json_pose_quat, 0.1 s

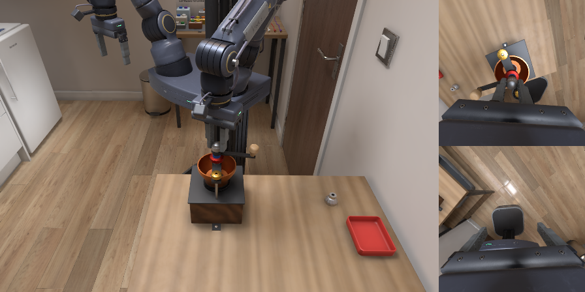R 367 -87 1129, 0 0 -100, 0 -100 0, 110. L 447 401 1042, 0 0 -100, 19 -98 0, 24. Base. Camera 924 778 1500, -63 -49 -61, -61 79 0
{"right": {"position": [0.367, -0.087, 1.129], "rotation": [0.000, -1.000, 0.000, 0.000], "gripper": 0.110}, "left": {"position": [0.447, 0.401, 1.042], "rotation": [0.002, 0.996, 0.094, -0.002], "gripper": 0.024}, "base": [0.000, 0.000, 0.000]}

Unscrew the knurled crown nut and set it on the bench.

{"left": {"position": [0.447, 0.400, 1.042], "rotation": [-0.002, 0.954, 0.299, -0.003], "gripper": 0.016}}
